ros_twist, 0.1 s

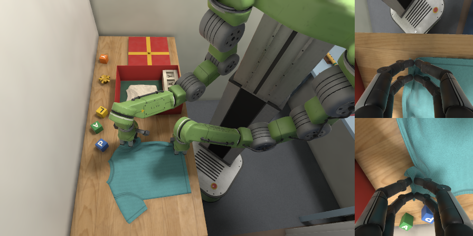R 432 -329 63, -9 -8 -99, 89 45 -12, 0, tips 19 -9 144, 18 7 143, -18 7 144, -18 -7 144. L 306 -147 31, -15 -14 -98, 70 69 -20, 0, tips 18 9 144, 18 -7 143, -18 -8 144, -18 8 144. Base. Camera 673 25 894, -47 -26 -84, -61 79 10

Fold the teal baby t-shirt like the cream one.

right_twist: {linear: {x: 0.055, y: 0.053, z: 0.032}, angular: {x: -0.02, y: 0.17, z: 0.56}}
right_gripper: {position: 0.000}
right_thumb: {thumb_x: 0.000, thumb_y: 0.000, thumb_z: 0.000}
right_index: {index_x: 0.000, index_y: 0.000, index_z: 0.000}
right_middle: {middle_x: 0.000, middle_y: 0.000, middle_z: 0.000}
right_ring: {ring_x: 0.000, ring_y: 0.000, ring_z: 0.000}
left_twist: {linear: {x: 0.011, y: 0.009, z: 0.010}, angular: {x: -0.18, y: 0.20, z: 0.01}}
left_gripper: {position: 0.000}
left_thumb: {thumb_x: 0.000, thumb_y: 0.000, thumb_z: 0.000}
left_index: {index_x: 0.000, index_y: 0.000, index_z: 0.000}
left_middle: {middle_x: 0.000, middle_y: 0.000, middle_z: 0.000}
left_ring: {ring_x: 0.000, ring_y: 0.000, ring_z: 0.000}
cmd_vel: {linear: {x: 0.000, y: 0.000}, angular: {z: 0.00}}
